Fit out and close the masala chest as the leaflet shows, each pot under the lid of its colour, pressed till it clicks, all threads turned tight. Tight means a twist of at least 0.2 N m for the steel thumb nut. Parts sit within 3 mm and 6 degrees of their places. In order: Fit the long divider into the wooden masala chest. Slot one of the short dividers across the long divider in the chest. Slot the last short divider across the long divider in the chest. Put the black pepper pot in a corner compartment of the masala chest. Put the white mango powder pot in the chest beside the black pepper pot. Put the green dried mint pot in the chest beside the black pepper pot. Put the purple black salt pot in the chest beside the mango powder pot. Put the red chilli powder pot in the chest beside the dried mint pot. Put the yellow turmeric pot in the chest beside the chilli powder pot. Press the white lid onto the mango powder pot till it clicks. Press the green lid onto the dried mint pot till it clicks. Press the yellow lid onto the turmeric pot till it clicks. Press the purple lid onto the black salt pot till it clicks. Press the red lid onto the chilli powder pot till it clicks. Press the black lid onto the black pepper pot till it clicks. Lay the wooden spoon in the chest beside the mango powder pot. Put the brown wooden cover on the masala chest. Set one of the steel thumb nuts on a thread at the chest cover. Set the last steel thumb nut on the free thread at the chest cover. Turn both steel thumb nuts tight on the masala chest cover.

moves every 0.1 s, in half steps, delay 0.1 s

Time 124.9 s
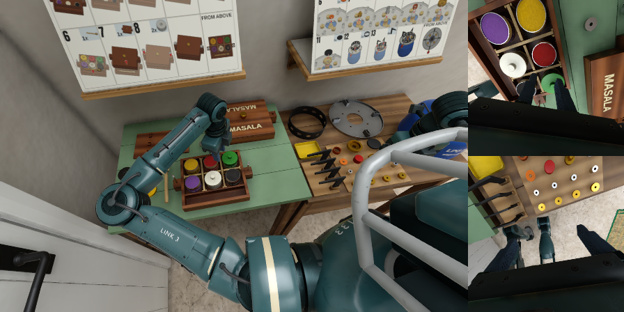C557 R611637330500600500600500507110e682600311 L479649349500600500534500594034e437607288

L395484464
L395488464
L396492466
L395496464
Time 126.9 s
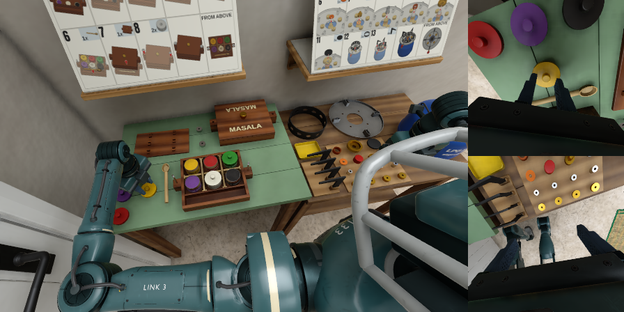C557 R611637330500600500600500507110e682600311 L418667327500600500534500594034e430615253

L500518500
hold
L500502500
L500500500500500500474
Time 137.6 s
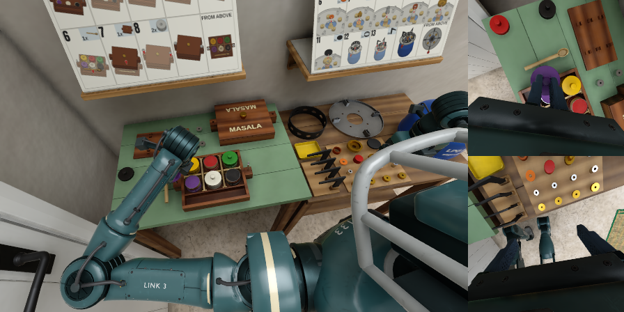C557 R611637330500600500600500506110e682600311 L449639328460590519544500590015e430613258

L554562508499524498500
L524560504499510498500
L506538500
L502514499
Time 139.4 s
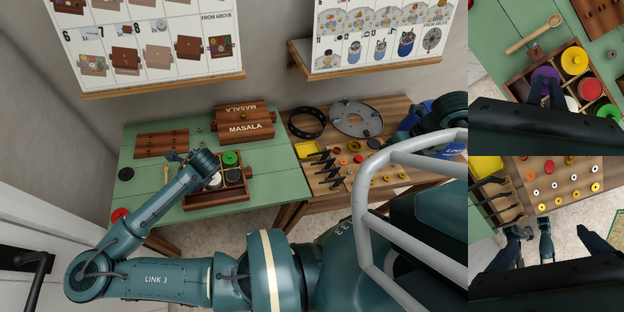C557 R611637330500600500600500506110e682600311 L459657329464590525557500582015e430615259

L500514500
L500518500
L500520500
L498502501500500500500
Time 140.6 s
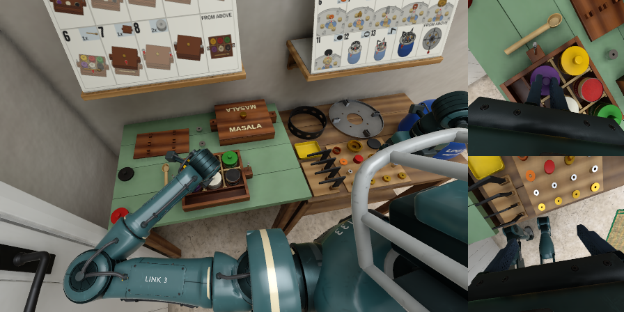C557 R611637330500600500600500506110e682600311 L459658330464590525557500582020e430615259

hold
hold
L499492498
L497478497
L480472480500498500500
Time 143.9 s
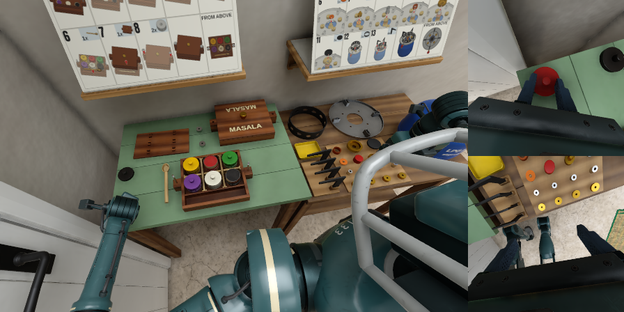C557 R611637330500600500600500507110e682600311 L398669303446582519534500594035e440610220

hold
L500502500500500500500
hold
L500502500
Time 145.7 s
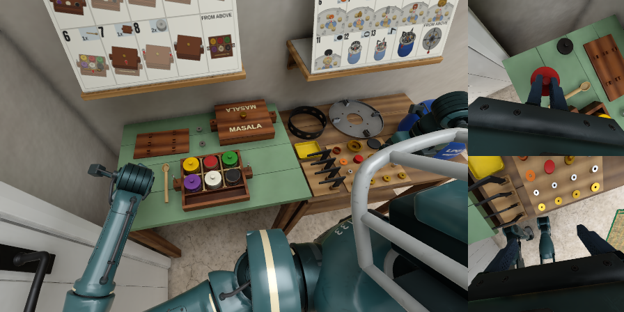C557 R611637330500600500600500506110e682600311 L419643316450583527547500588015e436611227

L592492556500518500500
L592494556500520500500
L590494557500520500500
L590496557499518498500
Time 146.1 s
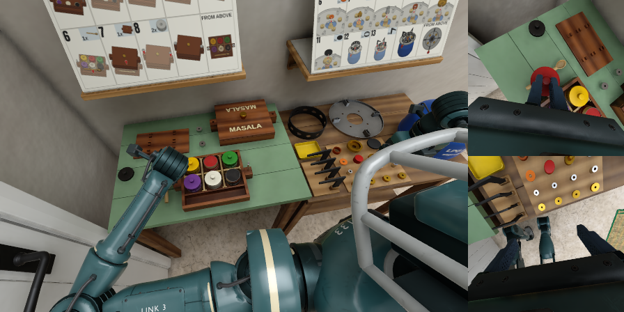C557 R611637330500600500600500506110e682600311 L439641329454582534559500581015e432612242

L592500556499518498500
L592500556500518500500
Re500500500 L592504556500518500500e512508605
L585520554500518500500
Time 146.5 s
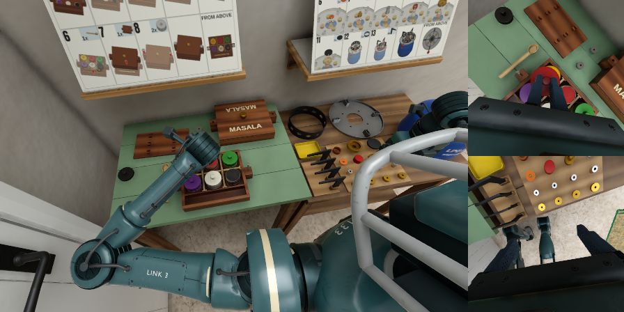C557 R611637330500600500600500506110e682600311 L459641341460583539570500572015e431615265

L575534546500516500500
L547546529499510498500
L522546513
L505530503502502499500
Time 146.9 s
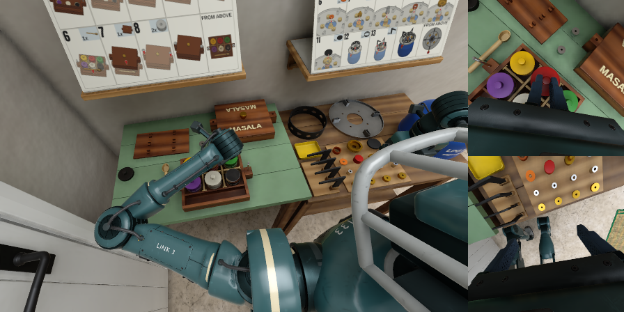C557 R611637330500600500600500507110e682600311 L473649350464583542576500565015e434618281

hold
hold
hold
L500502500
L500508500
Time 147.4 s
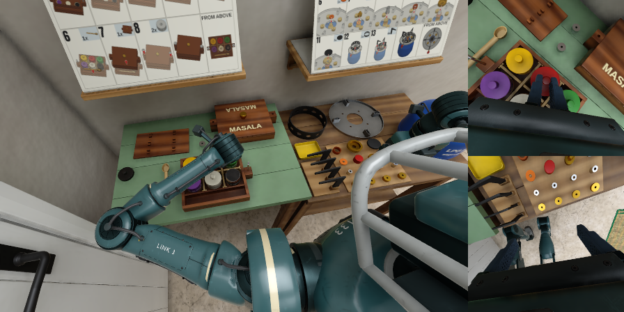C557 R611637330500600500600500506110e682600311 L473651350464583543576500565015e434619281

L502512499
L502512499
L500510500
L500510500
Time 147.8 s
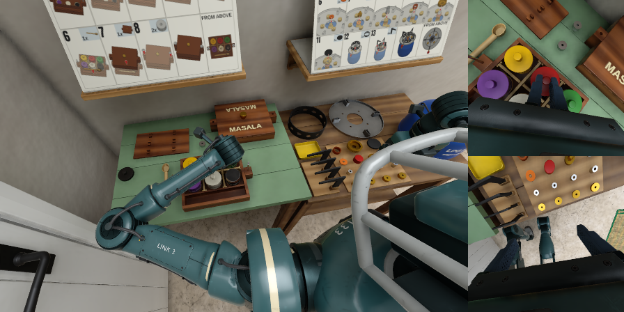C557 R611637330500600500600500506110e682600311 L473654350464583543576500565015e434619281

L500510500
L500512500
L500512500
L500512500
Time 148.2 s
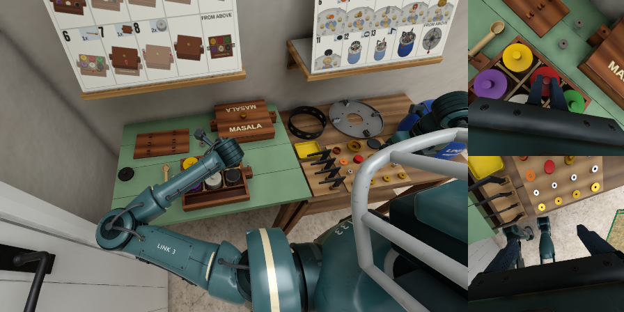C557 R611637330500600500600500506110e682600311 L473656350464583543576500565015e434620280

L500512500498500501500
L500512500
L500518500
L500522500
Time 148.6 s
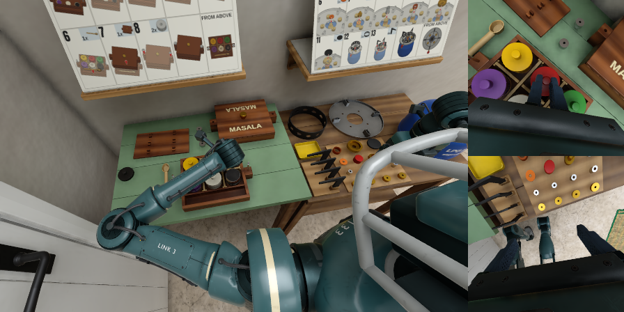C557 R611637330500600500600500507110e682600311 L473657350463582543576500565015e434620280

hold
L500502500498500499500
hold
hold
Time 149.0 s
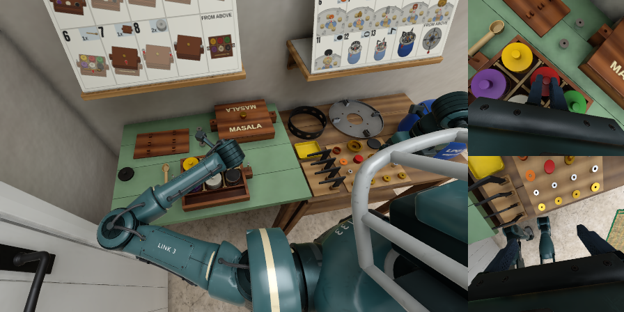C557 R611637330500600500600500506110e682600311 L473657350463582543576500565015e434620280

hold
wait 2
L500502500498500499514
hold
hold
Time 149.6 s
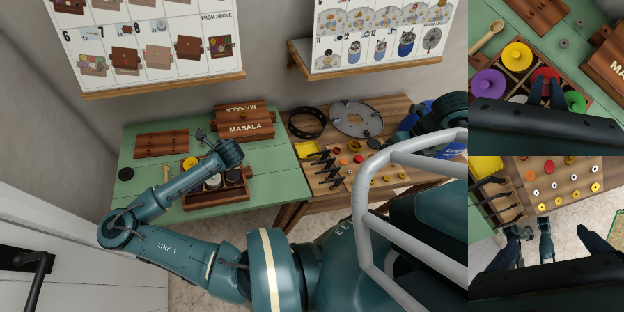C557 R611637330500600500600500506110e682600311 L473657350463582543576500565017e434620280

hold
L500496500
L498482501
L482468501500492500500
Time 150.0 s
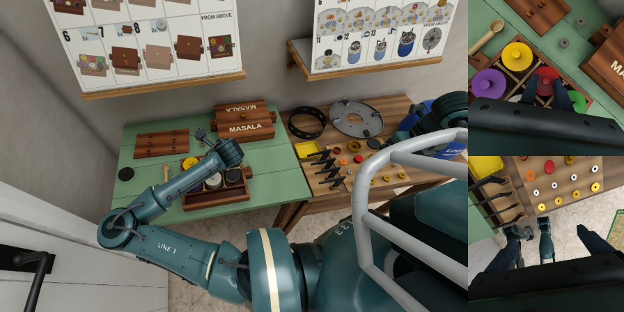C557 R611637330500600500600500507110e682600311 L473657350463583542576500565029e434620281

L450464499499478498500
L421472499497464497506
L402486497497456497500
L394500498497452497500
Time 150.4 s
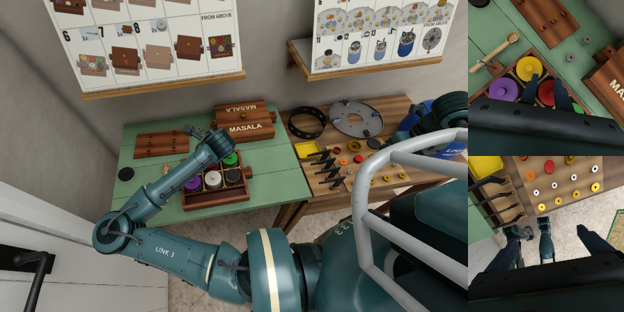C557 R611637330500600500600500507110e682600311 L463651350459584536565500576033e433618278

L391508494497450495500
L392510492498450494500
L394512489499450496500
L394514489499450496500
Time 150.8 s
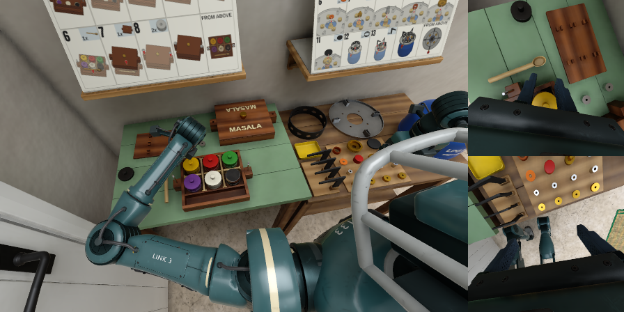C557 R611637330500600500600500506110e682600311 L440652348452586517534500594035e432618273

L396516491499450496500
L396516491501452496500
L396516491501452496500
L398516492501452496500e505498528
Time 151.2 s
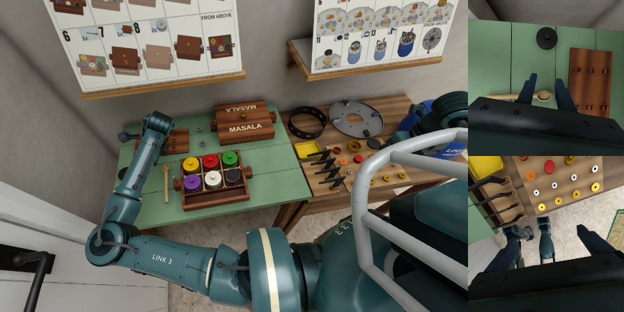C557 R611637330500600500600500506110e682600311 L417655346453588498496500600035e432619273

L401516494501452496500
L418516495503460497500
L448524498502474499500
L473524501500488500500
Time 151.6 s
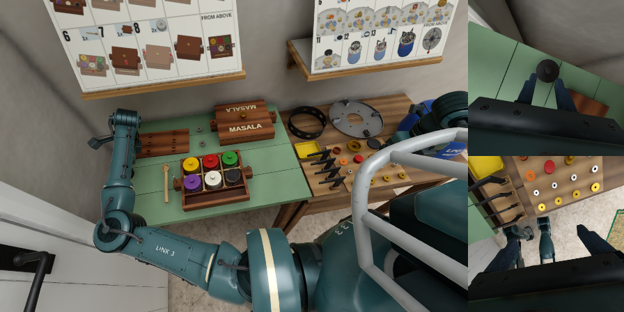C557 R611637330500600500600500506110e682600311 L396659344460590483462501593035e434619280

L490514503
hold
hold
hold
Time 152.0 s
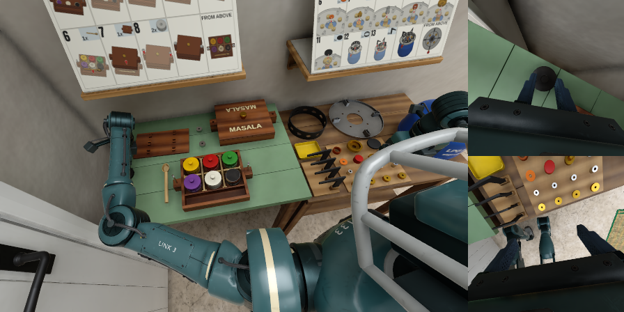C557 R611637330500600500600500506110e682600311 L392662343461590481457501590035e435620282

L499508498
L499518496
L499524498
L500524500
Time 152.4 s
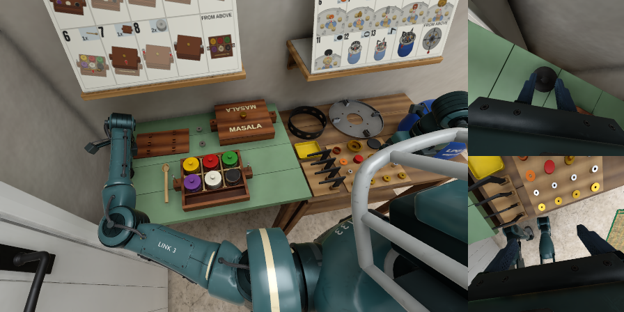C557 R611637330500600500600500506110e682600311 L392664343461590481458500591035e435620282

L500520500
L500518500
L500510500
hold
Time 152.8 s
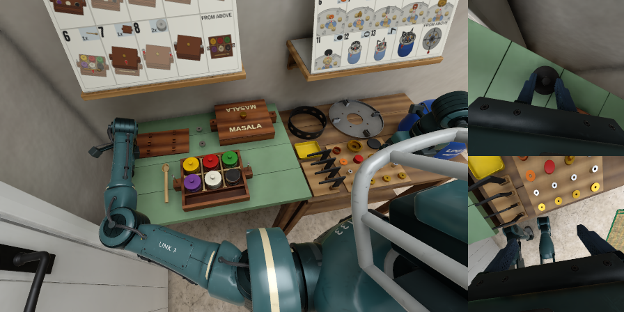C557 R611637330500600500600500507110e682600311 L392668343461590481458500591035e435621281

hold
L500500500502500499474
hold
hold
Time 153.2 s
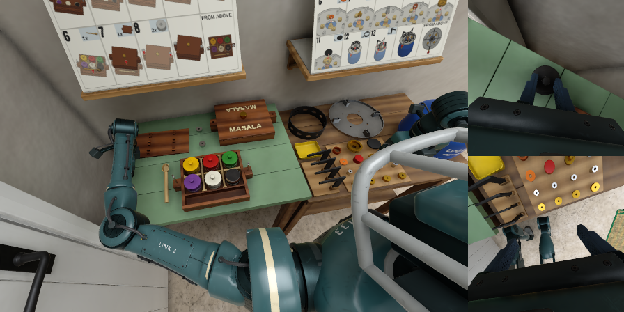C557 R611637330500600500600500507110e682600311 L392669343461590482458500591026e435621281

hold
hold
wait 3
L505480497
L515462488
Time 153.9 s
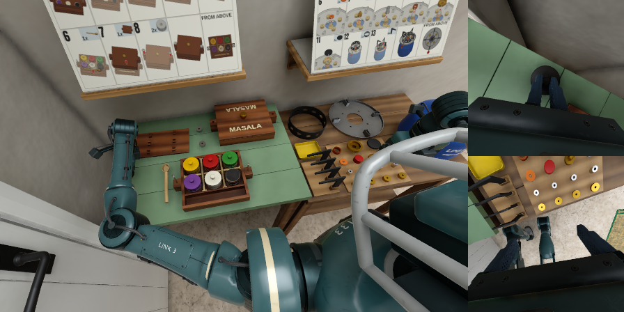C557 R611637330500600500600500506110e682600311 L392669343461590482458500591014e434621281

L541462468
L569474450498500501500
L583484438
L586488435
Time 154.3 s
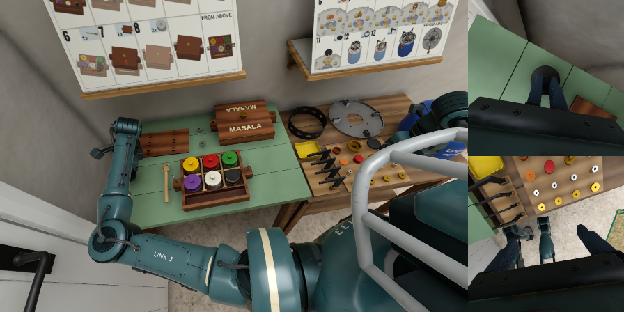C557 R611637330500600500600500506110e682600311 L401662337460590482458499591014e432619272

L588490435
L590492434
L590492434
L585490438
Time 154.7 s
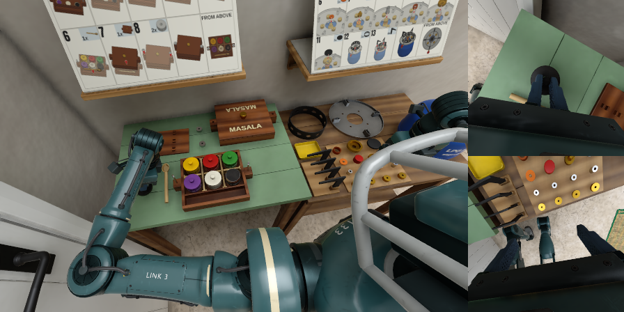C557 R611637330500600500600500506110e682600311 L420659323460590482458499591014e430616259

L563492456499496498500
L541496474
L529498486498496499500
L527498486
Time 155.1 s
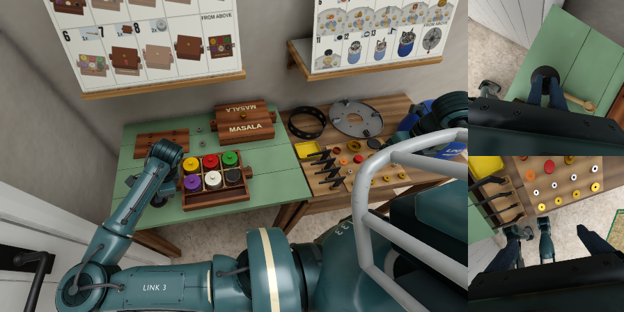C557 R611637330500600500600500506110e682600311 L434657314460590482457499590014e430613253

L527498486500498500500
L527496486500496500500
L527496486
L523496492499496498500e501496502
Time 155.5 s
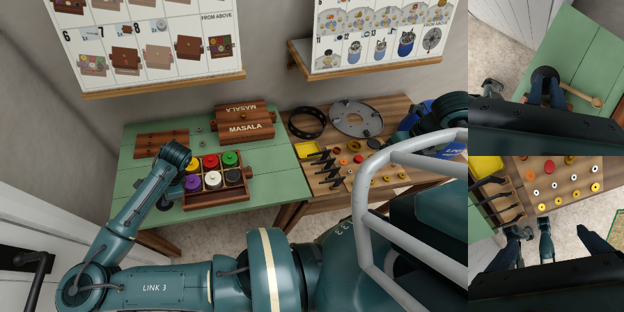C557 R611637330500600500600500507110e682600311 L439657311461590480454499589014e430613253

L517496495500496500500e501496504
L516498498500496500500
Re502500499 L516498498500496500500e500480508
Re499500498 L516498498498494501500e500478508
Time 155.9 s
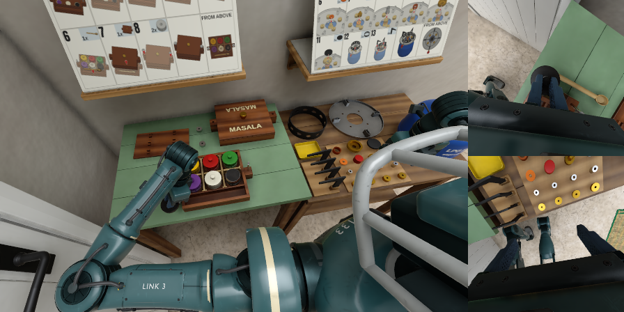C557 R611637330500600500600500507110e682600311 L444656309462590480452499588014e430613254

L520496497498494501500e501478512
L524492498500494500500e501476512
L529490498500494500500e502466514
L529494498499494498500
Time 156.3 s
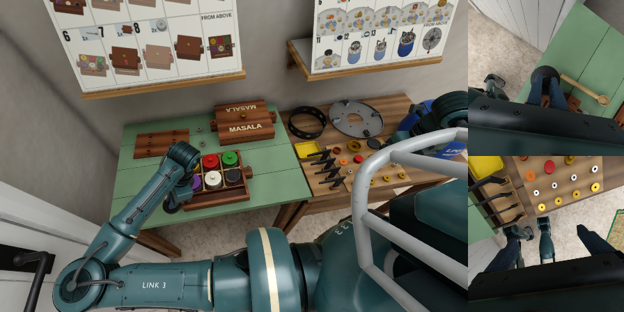C557 R611637330500600500600500506110e682599311 L446655309462590478449499586014e430610255

L527496501499494498500
L521498501500496500500
L516498498500496500500
L515498496500496500500
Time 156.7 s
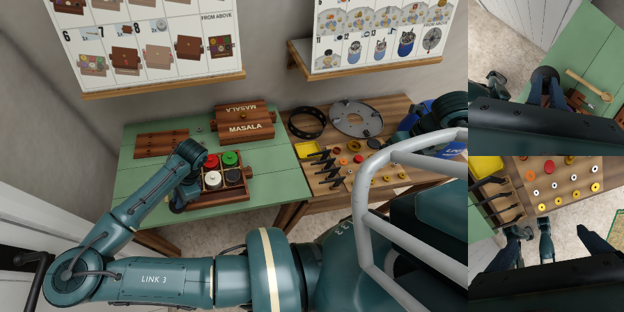C557 R611637330500600500600500506110e682600311 L451655308463590477446500584014e431602258

L530492502500488500500
L559486513499472498500
L580482522499460498500
L583482529500450500500
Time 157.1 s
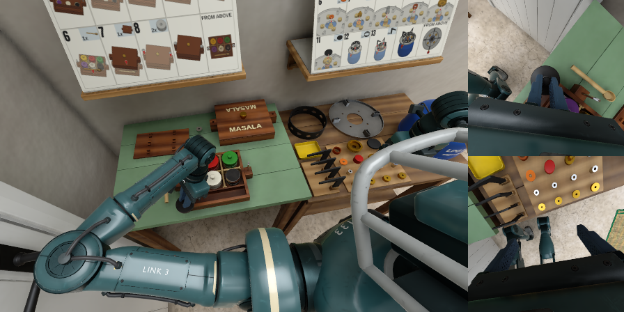C557 R611637330501600500600499507110e682600311 L458653309466590473437500578014e435590264

L576486535500442500500
L566488538501438498500
L556490537501436498500
L547492535502436499500e518494535
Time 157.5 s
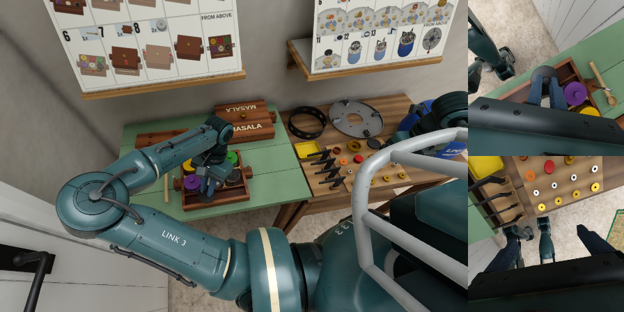C557 R611637330501600500600499506110e682600311 L475650317479590461412499547014e446575280

L540496535500438500500
L536498534500438500500
L532496535500438500500
L530496533500440500500
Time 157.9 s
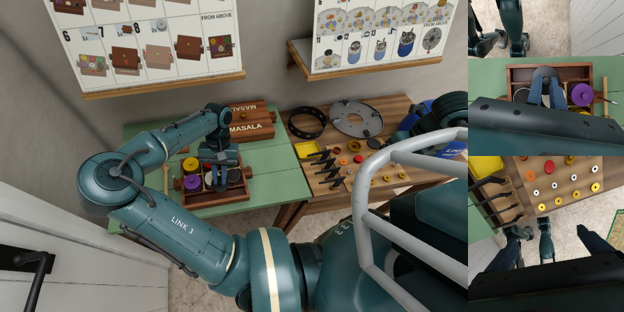C557 R611637330500600500600500507110e682599311 L485649324499590456400499501014e450574287

L528500534500440500500e491518506
L526502534500438500500e486522504
L521504532500442500500e494510500
L517514526501456502500e498504501
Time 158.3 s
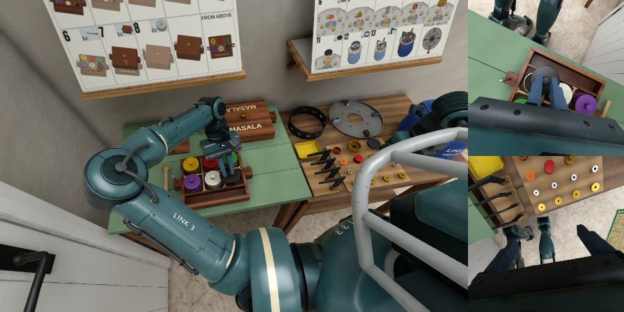C557 R611637330500600500600500507110e682600311 L491648332518590460410499456014e449576289

L511522518502470499500e499506502
L505516509502484499500e498504501
hold
hold
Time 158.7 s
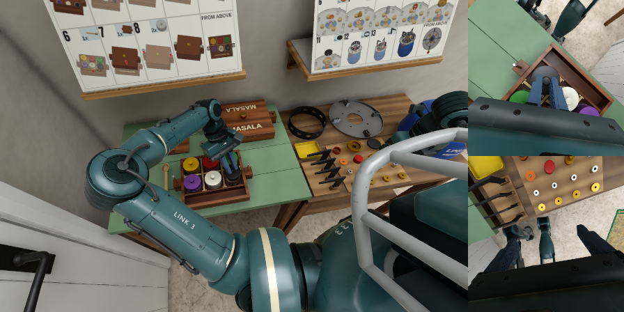C557 R611637330500600500600500506110e682600311 L493652336527590466424499435014e449577290

hold
L500502500
L502506499
L502510499
L502510499
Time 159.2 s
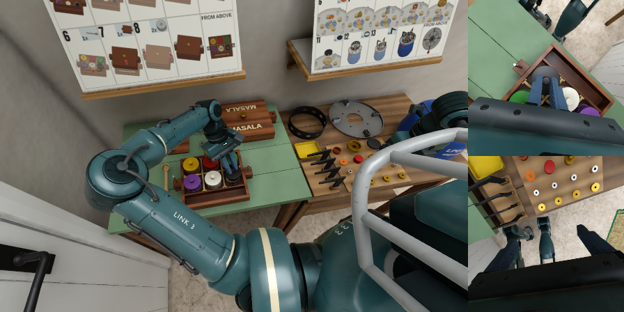C557 R611637330500600500600500506110e682600311 L493652336527590467424499435014e449577290

L500510500
L500512500
L500512500
L500512500
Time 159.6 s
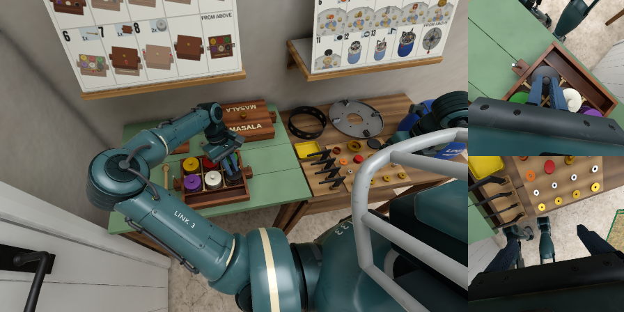C557 R611637330500600500600500507110e682600311 L494655336527590467424499435014e449578291

L500512500
L500512500
L500512500
L500512500
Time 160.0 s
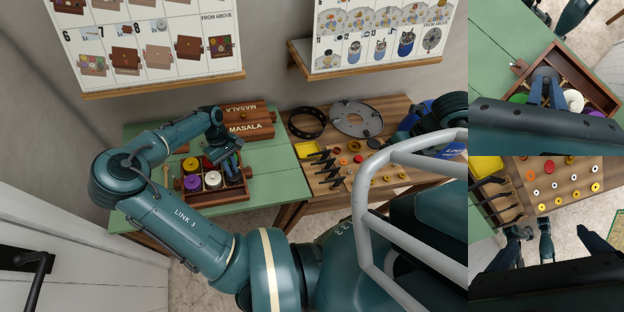C557 R611637330500600500600500507110e682600311 L494657336527590467424499436014e449578291

L500516500
L500520500
L500500500500500500500
hold
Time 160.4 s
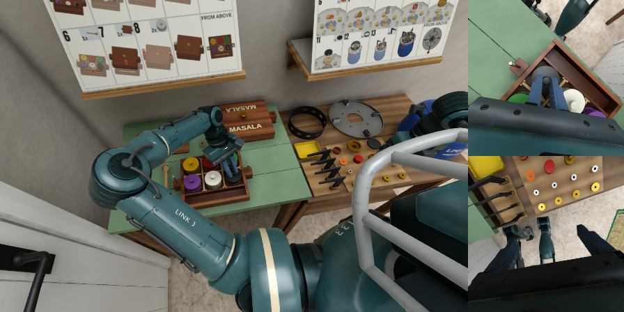C557 R611637330500600500600500507110e682600311 L494658336527590466423499436015e449579292

hold
hold
hold
hold
L500500500500500500514
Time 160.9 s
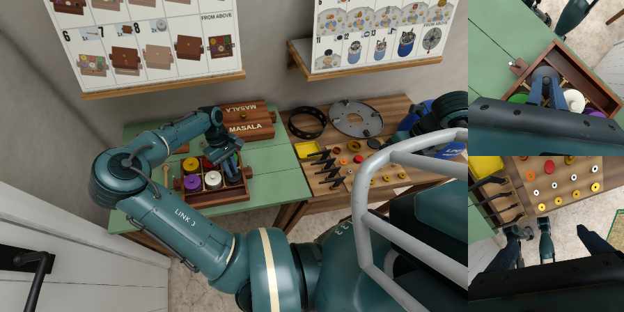C557 R611637330500600500600500506110e682600311 L494658336527590466423499436014e449579291

hold
hold
hold
L500498500
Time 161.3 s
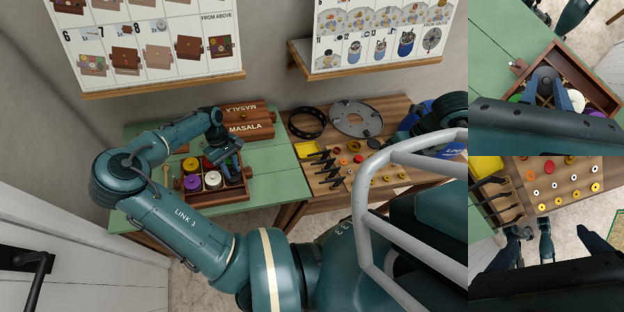C557 R611637330500600500600500506110e682600311 L494658336527590466423499436028e449579291

L500488500
L496474501502500501500
L471466500505504505500
L441462497508508506500
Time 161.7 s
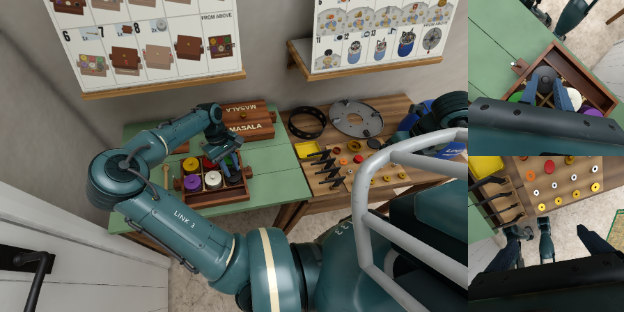C557 R611637330500600500600500507110e682600311 L493654336526591467423499436028e449578290

L417470498511510509500
L403480495513512511500
L398486497515516510500
L396488497513518509500
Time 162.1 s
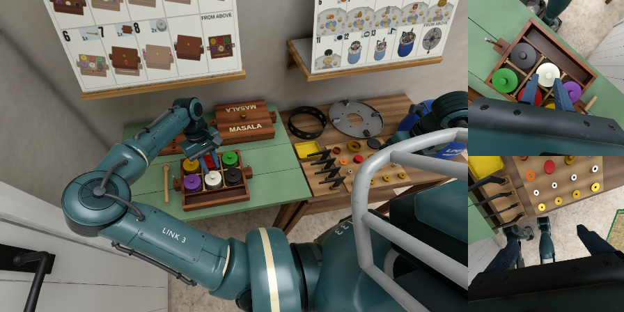C557 R611637330500600500600500506110e682600311 L474648335518595474418499442028e444578280

L396488497510522508500
L396486499508524506500
L399488500505528503500
L402492499500532500500
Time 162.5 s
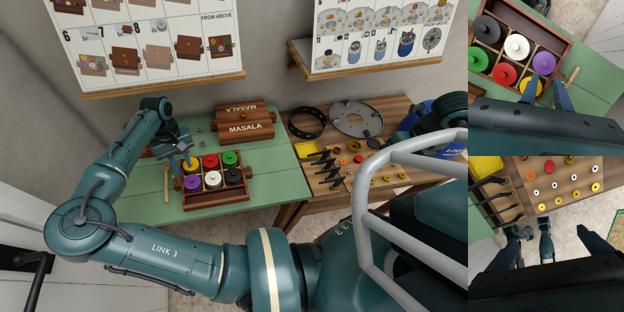C557 R611637330500600500600500506110e682600311 L452645334510597479410500456028e439583272

L413518501498532501500
L428548501498528501500
L452572500498520501500
L477580500498510501500
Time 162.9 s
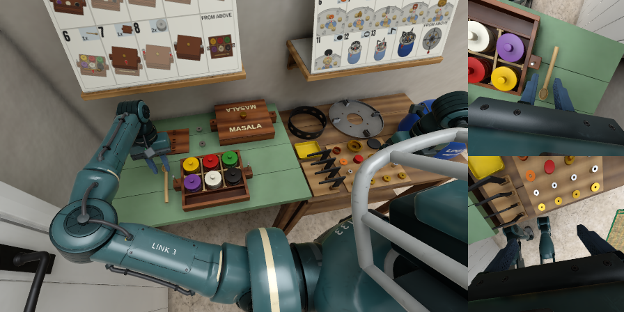C557 R611637330500600500600500506110e682600311 L434651334506597476403501476028e437587272

L494566500
L498542501
L500520500
hold
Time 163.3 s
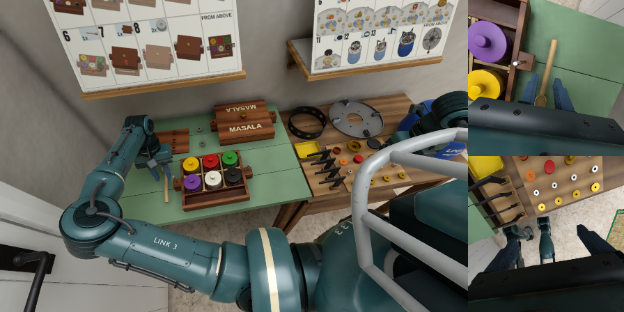C557 R611637330500600500600500506110e682600311 L433663334505597475402500479028e436591275

hold
hold
L498510501500502500500
L496520501
L496524501500502500500
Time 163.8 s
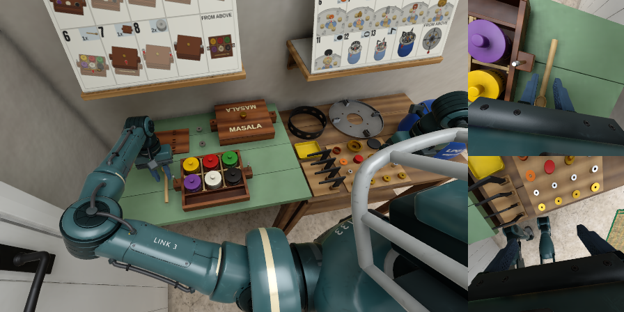C557 R611637330500600500600500507110e682600311 L433664334505597476402500480028e436592275

L498524501
L498524501
L498520501
L500510500
